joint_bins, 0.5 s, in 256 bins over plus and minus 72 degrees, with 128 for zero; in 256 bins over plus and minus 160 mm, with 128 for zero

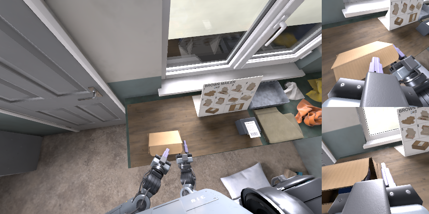R joints -27 13 -57 76 75 17 33, 239 -164 129, 97 -19 -17, -19 -98 -1, 34. L joints -4 31 -83 115 35 -33 5, 216 -55 190, 55 -56 -63, -71 -70 0, 0. Torso joints 707. Base. Head -17 69. Camera 214 -16 964, 35 -10 -93, -29 -96 0

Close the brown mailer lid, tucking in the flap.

128 128 128 128 128 128 128 93 128 129 128 126 128 134 130 1 128 128 128 128 128 128
